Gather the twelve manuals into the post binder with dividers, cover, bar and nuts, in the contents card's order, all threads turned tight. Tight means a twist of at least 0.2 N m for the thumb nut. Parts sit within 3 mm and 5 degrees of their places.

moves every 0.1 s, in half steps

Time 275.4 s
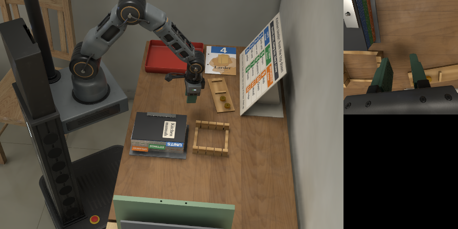C546 R521836600493600501487498599034e462724600

R611540564501482498500
R610540566502482494500
R605538566501482491500
R596536562501484491500
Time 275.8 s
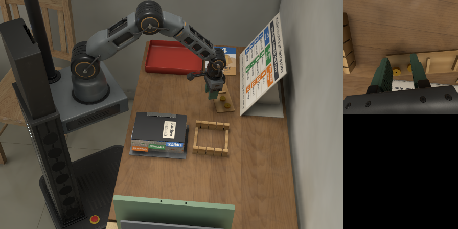C546 R543844614496600500474498597034e477740607

R581532555500486493500
R561528542500488493500
R538520527499492494500
R520512513
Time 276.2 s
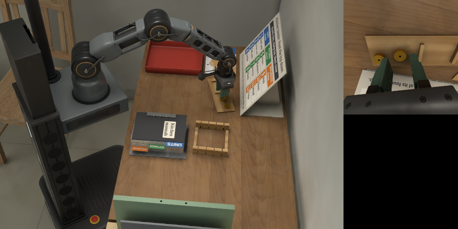C546 R554849622499600500467500594034e484752612

hold
R502502501501500498500
hold
hold
